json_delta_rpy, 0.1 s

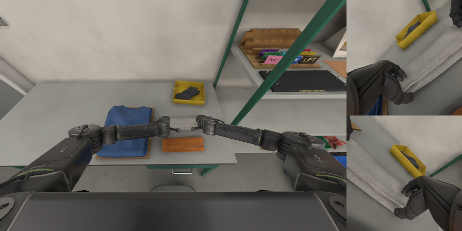R 515 -164 176, 9 1 -100, 100 1 9, 38, tips 13 14 104, 18 65 105, 3 64 105, -10 65 102, -23 67 92. L 506 38 176, 9 0 -100, -100 -1 -9, 38, tips 13 -14 104, 18 -64 105, 3 -65 105, -11 -65 102, -23 -67 92. Base. Head 0 54. Camera 127 -1 825, 58 0 -82, 0 -100 0

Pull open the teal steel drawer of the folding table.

{"right": {"position": {"x": -7.5, "y": 0.0, "z": 2.1}}, "left": {"position": {"x": -6.5, "y": 0.2, "z": 1.7}, "rotation": {"roll": 0.1, "pitch": 1.1, "yaw": 0.0}, "grip": 0.48}}
